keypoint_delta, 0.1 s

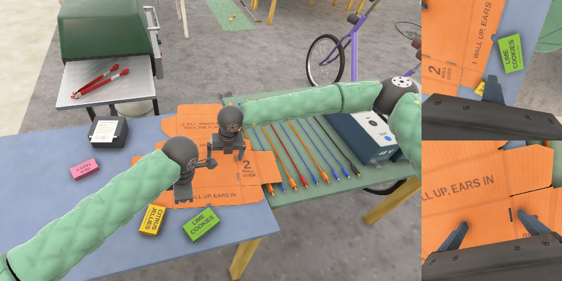R 90 745 574, 0 100 0, 100 0 8, 110. L -50 651 347, 0 100 0, 17 0 -99, 0. Base. Camera 759, 4 75 66, 100 -5 0

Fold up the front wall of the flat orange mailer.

R501513500 L513546503499501500502501500 B500500500
